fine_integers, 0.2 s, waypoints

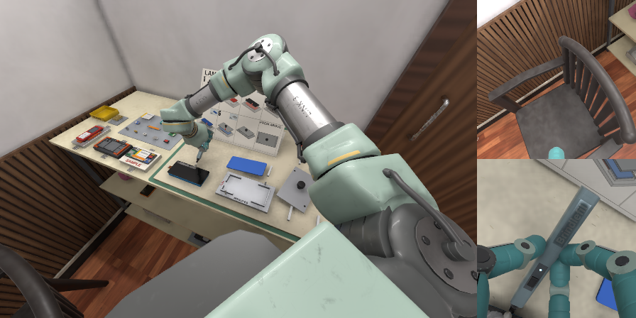R 622 -232 94, 36 -43 -83, -82 -57 -5, 9, tips 0 -19 146, 6 7 143, -6 7 144. L 353 489 335, 79 20 -58, 35 -92 16, 142, tips 0 82 147, 71 -41 147, -71 -41 147. Base. Head -33 47. Camera 93 -43 577, 57 -38 -73, -55 -83 0
62201,-23234,9395,24796,-13151,7956,907,0,-1877,14637,623,715,14311,-606,712,14350,35298,48939,33487,-27019,-6177,-14356,14210,0,8201,14656,7110,-4104,14652,-7109,-4105,14652,0,0,0,-5842,8164

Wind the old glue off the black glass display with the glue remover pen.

62784,-22770,9355,24799,-13137,7965,0,0,-505,14013,-168,-86,13717,196,-182,13749,35296,48931,33490,-27010,-6174,-14370,14210,0,8201,14656,7111,-4104,14652,-7110,-4105,14652,-5,3,0,-5838,8162
